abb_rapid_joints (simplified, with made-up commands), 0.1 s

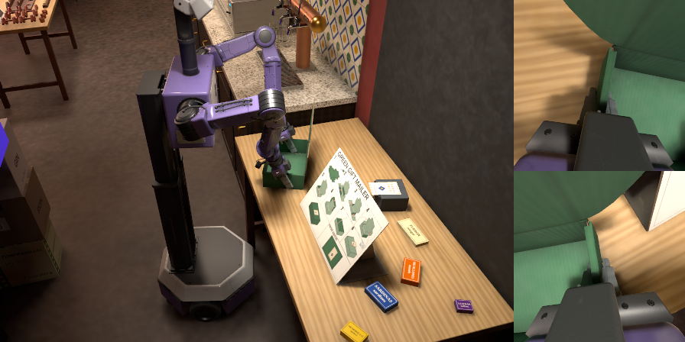R joints 111 7 29 119 -118 -54 154, 426 -119 25, 44 -7 -90, -15 -99 0, 14. L joints 112 14 24 115 -131 -39 133, 464 138 26, 43 -6 -90, -15 -99 0, 14. Torso joints 810. Base. Camera 301 -1591 1279, -1 78 -62, 100 -1 -3
T_ROB_R: MoveAbsJ [110.7,7.4,29.0,118.5,-118.2,-53.7,154.3], v10, fine, tool0;
T_ROB_R: g_MoveTo 14.0;
T_ROB_L: MoveAbsJ [112.2,14.3,24.4,115.1,-131.4,-38.9,133.3], v10, fine, tool0;
T_ROB_L: g_MoveTo 14.4;
Set_torso [810.5];
Set_base [0.0,0.0,0.0];

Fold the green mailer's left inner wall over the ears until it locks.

T_ROB_R: MoveAbsJ [110.0,7.1,28.9,118.1,-119.0,-54.3,155.0], v40, fine, tool0;
T_ROB_R: g_MoveTo 12.0;
T_ROB_L: MoveAbsJ [108.9,15.3,25.0,113.4,-134.8,-40.5,135.1], v150, fine, tool0;
T_ROB_L: g_MoveTo 11.8;
Set_torso [808.6];
Set_base [-0.1,0.0,0.0];
